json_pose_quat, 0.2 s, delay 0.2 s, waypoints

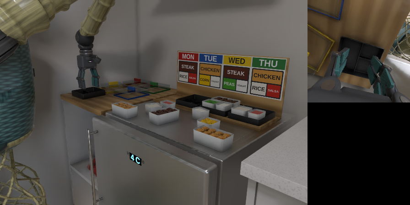R 490 290 60, 1 1 -100, -98 -19 -1, 63. Base. Camera 76 -925 315, 53 80 -27, 83 -56 -1
{"arm": {"position": [0.490, 0.290, 0.060], "rotation": [0.004, -0.771, 0.637, 0.000], "gripper": 0.063}, "base": [0.000, 0.000, 0.000]}

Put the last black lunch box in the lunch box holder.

{"arm": {"position": [0.490, 0.290, 0.042], "rotation": [0.001, -0.772, 0.636, 0.000], "gripper": 0.030}}
